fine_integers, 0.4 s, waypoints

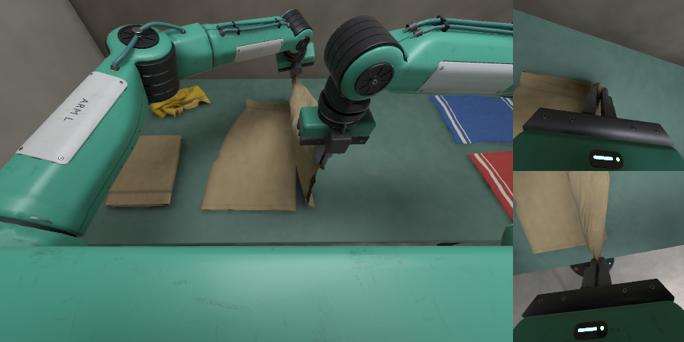R 368 -133 1038, 1 -3 -100, 0 -100 3, 4. L 796 -140 951, 48 -20 -86, -1 -97 23, 9. Base. Head 0 58. Camera 122 -1 1387, 53 0 -85, 0 -100 0
36825,-13258,103833,31143,20,124,374,79613,-13959,95132,28282,748,7173,915,0,0,0,-12,10123

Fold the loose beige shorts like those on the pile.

36726,-8091,103427,30495,25,210,0,79613,-11060,94858,27681,968,7004,423,0,-8,-2,-10,10123
